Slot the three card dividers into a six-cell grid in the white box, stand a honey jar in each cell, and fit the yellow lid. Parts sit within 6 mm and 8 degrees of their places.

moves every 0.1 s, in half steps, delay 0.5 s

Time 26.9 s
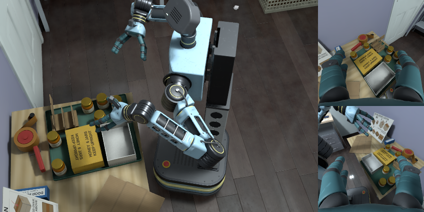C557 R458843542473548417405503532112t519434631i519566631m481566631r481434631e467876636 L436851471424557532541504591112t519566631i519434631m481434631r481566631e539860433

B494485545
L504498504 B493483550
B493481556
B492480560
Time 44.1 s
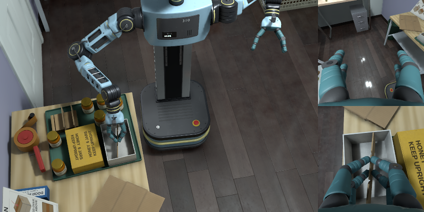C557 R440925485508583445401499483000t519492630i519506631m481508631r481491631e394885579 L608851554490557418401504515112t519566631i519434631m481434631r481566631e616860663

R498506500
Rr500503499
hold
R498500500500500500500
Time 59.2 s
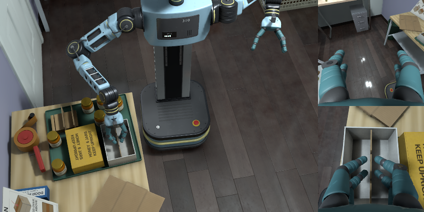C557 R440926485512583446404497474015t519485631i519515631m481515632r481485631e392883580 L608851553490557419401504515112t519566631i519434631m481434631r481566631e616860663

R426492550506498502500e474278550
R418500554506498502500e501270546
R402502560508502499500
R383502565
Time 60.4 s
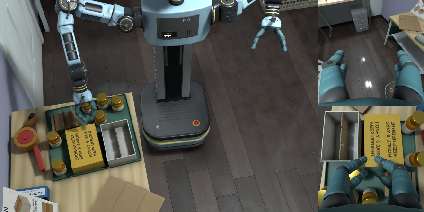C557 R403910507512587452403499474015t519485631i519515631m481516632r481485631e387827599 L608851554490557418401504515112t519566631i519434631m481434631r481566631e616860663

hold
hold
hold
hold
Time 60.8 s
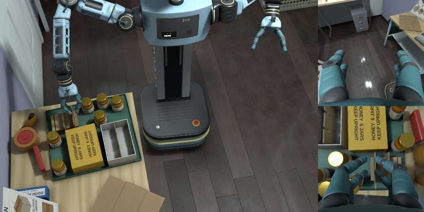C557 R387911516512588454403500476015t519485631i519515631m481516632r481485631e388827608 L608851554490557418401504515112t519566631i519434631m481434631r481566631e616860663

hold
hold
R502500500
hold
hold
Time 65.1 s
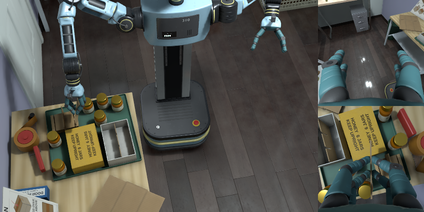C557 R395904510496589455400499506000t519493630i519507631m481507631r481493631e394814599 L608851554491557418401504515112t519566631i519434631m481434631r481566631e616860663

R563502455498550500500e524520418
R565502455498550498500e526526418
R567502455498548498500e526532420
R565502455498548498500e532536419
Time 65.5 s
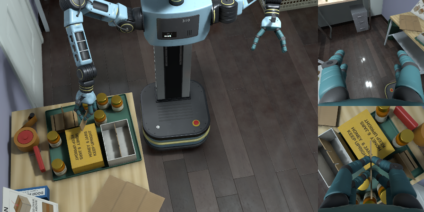C557 R406905502485590458405499533000t519493630i519507631m481507631r481493631e400811586 L608851554490557418401504515112t519566631i519434631m481434631r481566631e616860663

R565502455498548500500e538538419
R565502457500548500500e544540420
R565502457500548500500e548544424
R565502457500548498500e555544428
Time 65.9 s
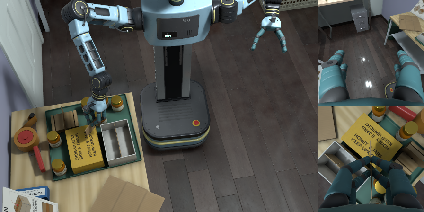C557 R416905495473589464418498558000t519493630i519507631m481507631r481493631e404814572 L608851553490557418401504515112t519566631i519434631m481434631r481566631e616860663

R563502457498546498500e565538433
R561502457498544500500e565544437
R553502464498536500500e552550448
R540502475500528500500e531554462
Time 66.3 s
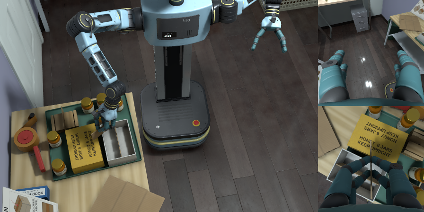C557 R426906487464589473437498578000t519493630i519507631m481507631r481493631e410820558 L608851553490557419401504515112t519566631i519434631m481434631r481566631e616860663

R521502486500518500500e514540479
hold
R502500500
hold
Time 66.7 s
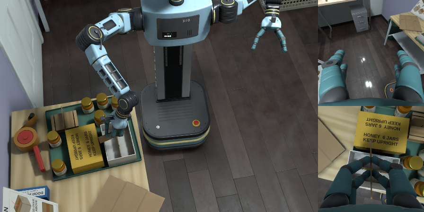C557 R437906480458589484461498592000t519493630i519507631m481507631r481493631e420826547 L608851553490557419401504515112t519566631i519434631m481434631r481566631e616860663

hold
hold
hold
hold
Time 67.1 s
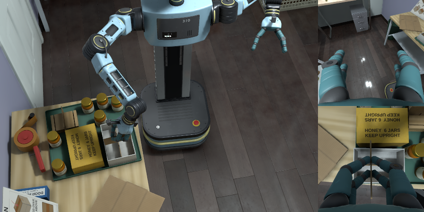C557 R442907477456589490473498596000t519493630i519507631m481507631r481493631e424833542 L608851553490557419401504515112t519566631i519434631m481434631r481566631e616860663

R496500504
hold
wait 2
R498502500498502498500
R498506500498504498500
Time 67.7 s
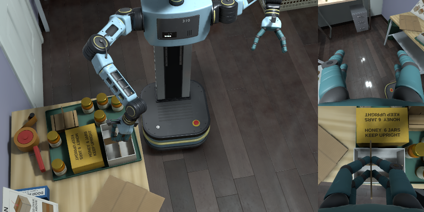C557 R442907477456589489473498596000t519493630i519507631m481507631r481493631e424834542 L608851553490557419401504515112t519566631i519434631m481434631r481566631e616860663

hold
hold
R498500502500502500500
hold
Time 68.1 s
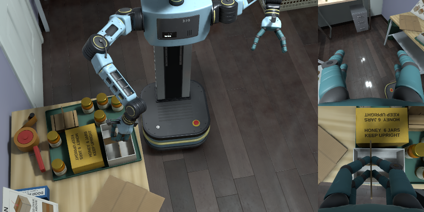C557 R442907477456589489473498596000t519493630i519507631m481507631r481493631e424834542 L608851553490557418401504515112t519566631i519434631m481434631r481566631e616860663

hold
R500500502
R500508502e500510500 L498508502e500508500
R500524502e500526500 L498524502e500522500
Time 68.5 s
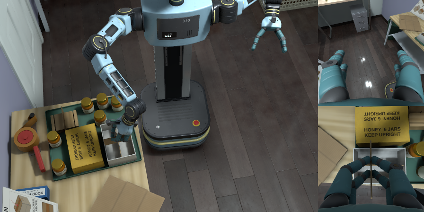C557 R442908477456589489475499597000t519493630i519507631m481507631r481493631e424834542 L608851553490557419401504515112t519566631i519434631m481434631r481566631e616860663

R498542502e500544500 L498542502e500540500
R498558500e500556498 L498558502e498554502
R498564500e502558498 L498562502e496556504
R498562502e502556498 L498560502e496556502
R498554502e500552500 L498554502e500552500
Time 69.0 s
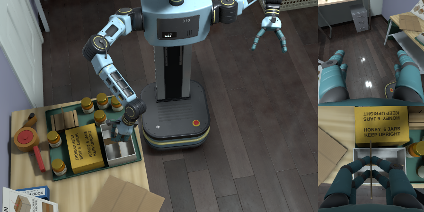C557 R442908477456589490475499597000t519493630i519507631m481507631r481493631e424834542 L608851553490557418401504515112t519566631i519434631m481434631r481566631e616861663

R498552502e500552500 L500550502e500550500
R498552502e500552500 L498548500e502548498
R498546500e500550502 L498542500e506548496
R498532502e498540502 L498528502e508540493
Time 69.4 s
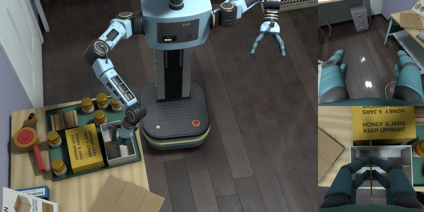C557 R442916477456589490475499597000t519493630i519507631m481507631r481493631e424842541 L608860553490557419401504515112t519566631i519434631m481434631r481566631e616868664

L498514502
hold
R498504502
hold
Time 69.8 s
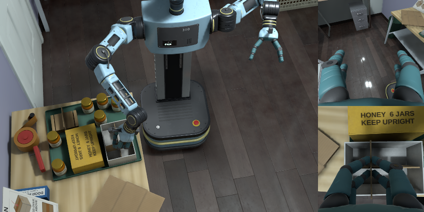C557 R442925477456589490475499597000t519493630i519507631m481507631r481493630e424851541 L608869554490557418401504515112t519566631i519434631m481434631r481566631e615877664

hold
Rt500506497i500489495m500490495r500511495
Rt500502499i500497499m500497499r500503499
Rt500499500i500501500m500501500r500499500
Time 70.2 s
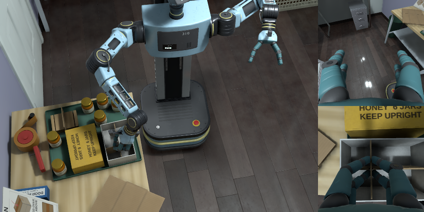C557 R442929477456589490475499597000t519493630i519507631m481507631r481493630e424855542 L608872553490557418401504515112t519566631i519434631m481434631r481566631e616882663

Rt500497500i500503500m500503500r500496500
Rt500495500i500506500m500505500r500495500
Rt500493500i500507500m500507500r500493500
Rt500495500i500505500m500505500r500495500
hold
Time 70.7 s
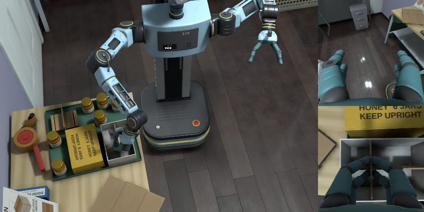C557 R442929477456589490475499597000t519492630i519508631m481508631r481493631e424856542 L608873554490557418401504515112t519566631i519434631m481434631r481566631e616882663

hold
hold
R500498502 L498498502
R500490502e500492500 L498490502e502490500
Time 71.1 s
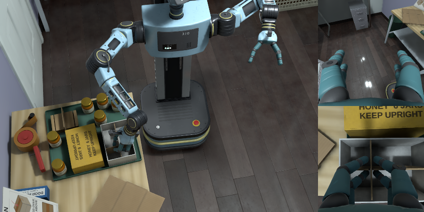C557 R442929477456589490475499597011t519486631i519514631m481513631r481487631e424856542 L608873553490557419401504515112t519566631i519434631m481434631r481566631e616882663

R500476502e500478500 L498476502e502476500
R498460500e500460500 L500460502e500460500
R498444500e500446500 L500444502e502446498
R498432502e500438502 L498432502e506438496
R498434502e500440502 L498434502e506438496
R498440502e500444502 L498438502e504444496
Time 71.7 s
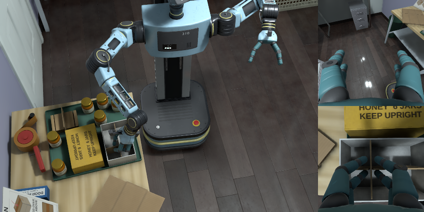C557 R442928477456589490475499597014t519485631i519515631m481515631r481485631e424855542 L608872553490557419401504515112t519566631i519434631m481434631r481566631e616882663

R498444502e500446500 L498444502e502446498
R500444500e500444500 L498444502e502446498
R500442502e500444500 L498444502e500442500
R500444502e502444500 L498444502e500442500
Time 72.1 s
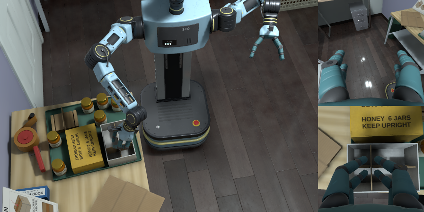C557 R442919477456589490475499597014t519485631i519515631m481515631r481485631e424848542 L608863553490557419401504515112t519566631i519434631m481434631r481566631e617874663

R498446502e500446500 L498446502e500444500
R498448502e500446500 L498446502e500446500
R498454500e502450498 L498454502e496448504
R498468502e502462498 L498468502e494460504
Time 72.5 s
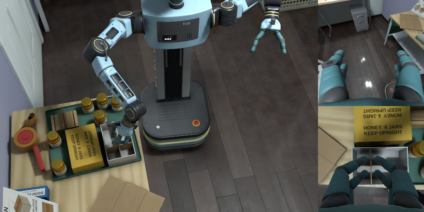C557 R442910477456589490475499597014t519485631i519515631m481515631r481485631e424838542 L608853553490557419401504515112t519566631i519434631m481434631r481566631e617865662

hold
R500494502
L500496502
hold
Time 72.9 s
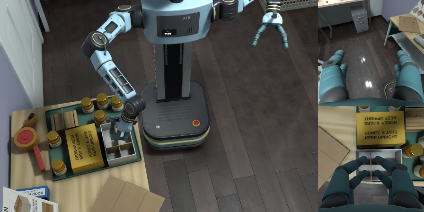C557 R442901477456589490475499597014t519485631i519515631m481515631r481485631e424829542 L608844553490557419401504515112t519566631i519434631m481434631r481566631e617856662

hold
hold
hold
R492496503500498500500
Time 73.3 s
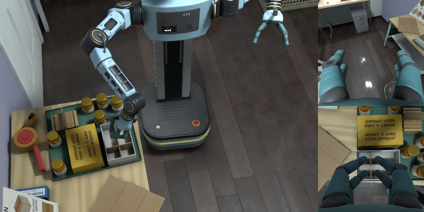C557 R442898477456589490475499597014t519485631i519515631m481515631r481485631e424824542 L608842553490557418401504515112t519566631i519434631m481434631r481566631e616851663

R476490500502494498500
R452482500504488498500
R424472500508480495500e444498530
R394464506512472493500e425500544
R369458512513462491500e408504561
R347458524513454491500e398512578
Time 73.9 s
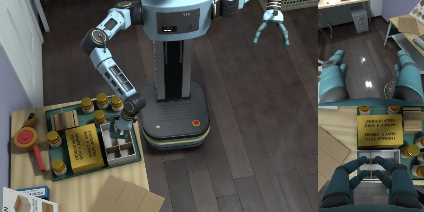C557 R442898477456589490475499597014t519485631i519515631m481515631r481485631e424824542 L608841553490557418401504515112t519566631i519434631m481434631r481566631e616851663

R336462538513446489500e391524596
R330472553513438487500e392536610
R333486569511432487500e397556624
R340502582507426487500
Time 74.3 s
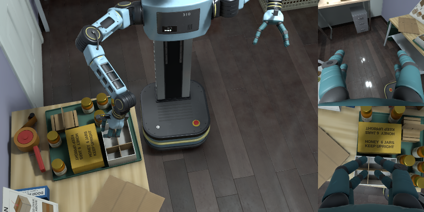C557 R431894476459591489466496594014t519485631i519515631m481515631r481485631e416824546 L608841553490557418401504515112t519566631i519434631m481434631r481566631e616851663

R356520591501422488500
R377536598495418488500
R401552596491418491500
R427564592488420495500e487624619
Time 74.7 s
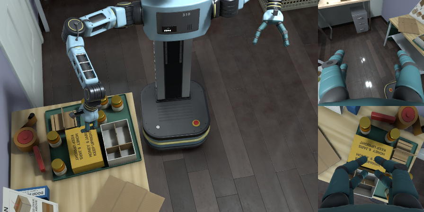C557 R406888481469594486440492580014t519485631i519515631m481515631r481485631e398827561 L608841553490557418401504515112t519566631i519434631m481434631r481566631e616851663

R452570582484426497500e506624604
R473572570480432500500e521622587
R490568557480440500500e531610570
R501562546480448502500e534594554
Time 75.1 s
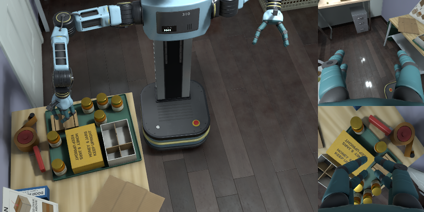C557 R381890495485596477412497547014t519485631i519515631m481515631r481485631e385840583 L608841553490557419401504515112t519566631i519434631m481434631r481566631e616850663

R507550534484458501500e533576540
R510538523486470503500e528556528
R507522514492480503500e519534515
R505512508e511516507
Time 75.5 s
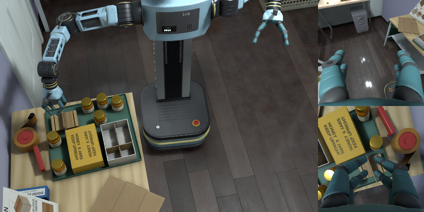C557 R371900508500594465400502506014t519485631i519515631m481515631r481485631e384860602 L608841554490557419401504515112t519566631i519434631m481434631r481566631e616850663

R502504504498496500500
hold
hold
hold
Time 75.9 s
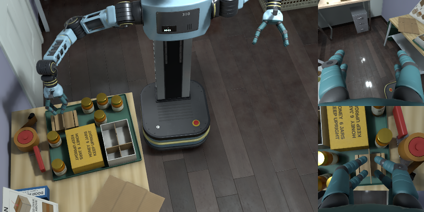C557 R372909514510590457402501479014t519485631i519515631m481515631r481485631e389874609 L608841554490557418401504515112t519566631i519434631m481434631r481566631e616851663

hold
hold
R502498500
hold
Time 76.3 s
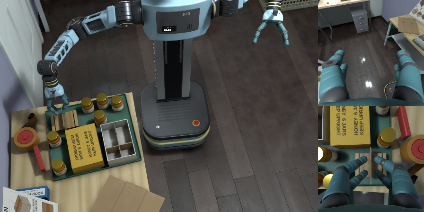C557 R372911515511589456403500475014t519485631i519515631m481515631r481485631e391876610 L608841554490557418401504515112t519566631i519434631m481434631r481566631e616850663

hold
R502502500
R502514500
R502530500
R502544500
R502552502
R502552502
R502550502
R500544502
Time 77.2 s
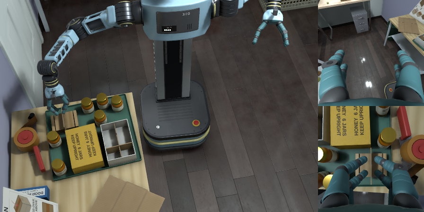C557 R373912515511589456403500475014t519485631i519515631m481515631r481485631e391877610 L608841554490557418401504515112t519566631i519434631m481434631r481566631e616850663

R500538502
R500524502
hold
hold
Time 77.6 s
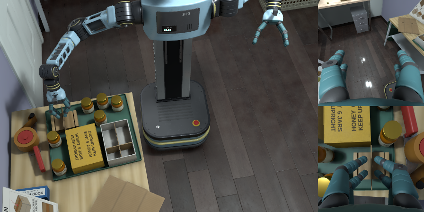C557 R373920515511589456403500475014t519485631i519515631m481515631r481485631e392878611 L608841554490557418401504515112t519566631i519434631m481434631r481566631e616850663

hold
hold
R500500500t500504500i500495500m500495500r500504500
R500502500
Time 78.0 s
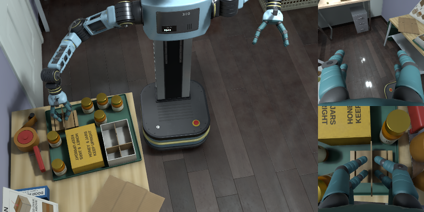C557 R373926515511589456403500475014t519485631i519515631m481515631r481485631e393880611 L608841554490557418401504515112t519566631i519434631m481434631r481566631e616850663

Ri500495500r500504500
R502502500t500504500i500495500m500495500r500504500
Ri500495500m500495500r500504500
R502498500t500504500i500495500m500495500r500504500
Rt500500501i500496500m500500499r500504500
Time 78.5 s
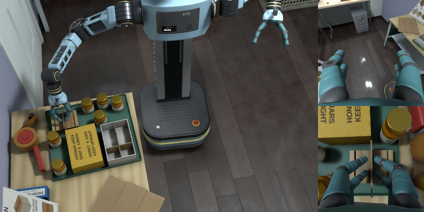C557 R373927515511589456403500475011t519487631i519513631m481513631r481486631e393880611 L608841554490557418401504515112t519566631i519434631m481434631r481566631e616850663

R500492500t500501500i500497499m500497499r500502500
R500476500t500505497i500491495m500491496r500508496
R500452500t500510495i500486492m500485493r500513493
R500416500t500510495i500484492m500484492r500516492
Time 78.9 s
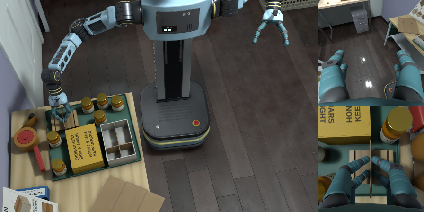C557 R373927515511589456403500475001t519491631i519508631m481509631r481491631e393880611 L608841554490557418401504515112t519566631i519434631m481434631r481566631e616850663

R506392500502502500500i500485492r500515492
R533392489502510500500
R567412479500520500500
R600446466500532500500
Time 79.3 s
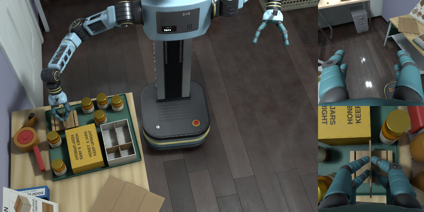C557 R373925515511589456403500475000t519491631i519506631m481507631r481492631e392880611 L608841554490557418401504515112t519566631i519434631m481434631r481566631e616850663

R619476459500540500500
R627494456500544500500
R627502456500546498500
R617504461500548498500
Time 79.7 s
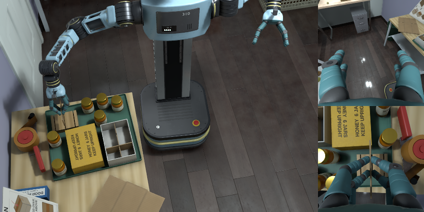C557 R375909514510589456402500478000t519492630i519506631m481507631r481493630e390876611 L608841554490557418401504515112t519566631i519434631m481434631r481566631e616850663

R604504466498548498500
R582504474498544500500
R565504479498540500500e487422429
R549502484500538500500e495444434
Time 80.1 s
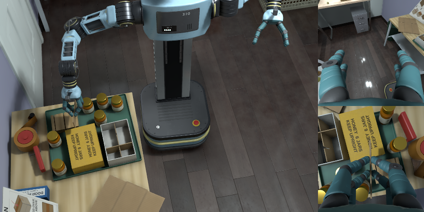C557 R394904508499590456400499500000t519492630i519506631m481507631r481493630e389873607 L608841554490557418401504515112t519566631i519434631m481434631r481566631e616850663

R541502487500540498500
R539502485500544498500
R545502483500546500500
R549500482500548500500
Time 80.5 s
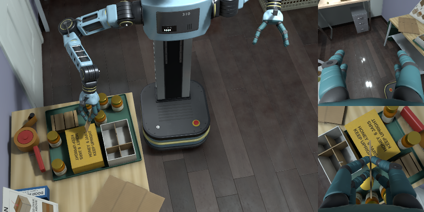C557 R410905502487589457404499527000t519492630i519506631m481507631r481493630e385864596 L608841553490557418401504515112t519566631i519434631m481434631r481566631e616850663

R551498482500548502500e556558424
R551498484500548502500e550530424
R549498484500548502500e547512426
R547500484500548500500e547502428
